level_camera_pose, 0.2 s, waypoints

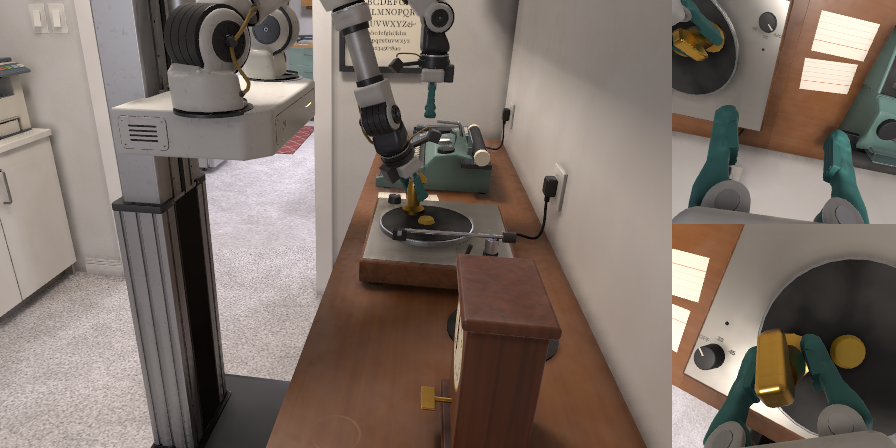R 173 383 1065, 44 87 24, 47 0 -88, 28. L 215 231 1193, 0 100 0, 17 0 99, 72. Camera 502, 0 40 92, 100 0 0
R543596516544587524547500412028 L554558548500600500517500599072

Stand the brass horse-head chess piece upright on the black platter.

R543596516544587524547500412060
